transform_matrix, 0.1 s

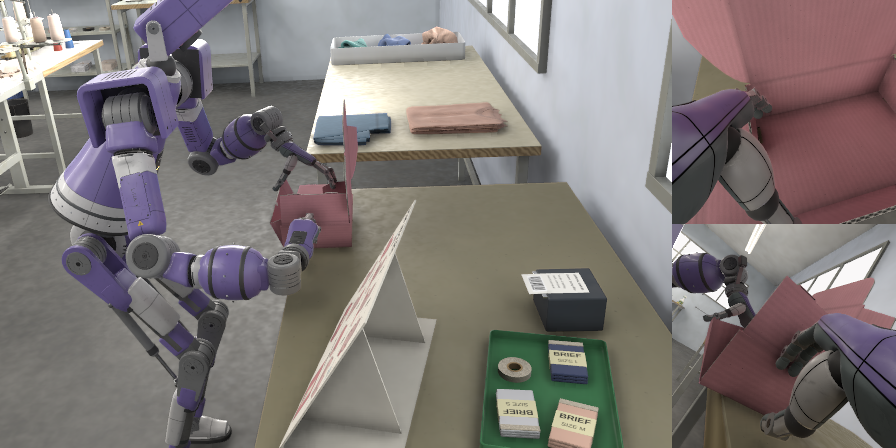R 434 -171 849, 14 78 -60, 11 60 80, 52, tips 15 14 124, 24 80 126, 6 81 125, -10 41 66. L 395 112 865, -4 -47 -88, -99 -7 7, 96, tips 9 27 115, 21 -129 107, 5 -131 108, -13 -133 103. Base. Camera 627 -1618 1579, -8 90 -43, 100 6 -5
right matrix: -0.984 0.106 0.145 0.434 0.179 0.595 0.784 -0.171 -0.003 0.797 -0.604 0.849; gripper: 0.052; thumb: 0.015 0.014 0.124; index: 0.024 0.080 0.126; middle: 0.006 0.081 0.125; ring: -0.010 0.041 0.066
left matrix: 0.095 -0.995 -0.035 0.395 -0.882 -0.067 -0.466 0.112 0.461 0.075 -0.884 0.865; gripper: 0.096; thumb: 0.009 0.027 0.115; index: 0.021 -0.129 0.107; middle: 0.005 -0.131 0.108; ring: -0.013 -0.133 0.103
base: 0.000 0.000 0.000

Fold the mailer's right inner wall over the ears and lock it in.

right matrix: -0.984 0.106 0.144 0.434 0.179 0.595 0.783 -0.171 -0.003 0.796 -0.605 0.848; index: 0.023 0.080 0.126; ring: -0.009 0.041 0.066
left matrix: 0.107 -0.991 -0.077 0.396 -0.879 -0.058 -0.472 0.112 0.464 0.118 -0.878 0.863; thumb: 0.001 0.017 0.119; middle: 0.000 -0.130 0.108; ring: -0.010 -0.127 0.107
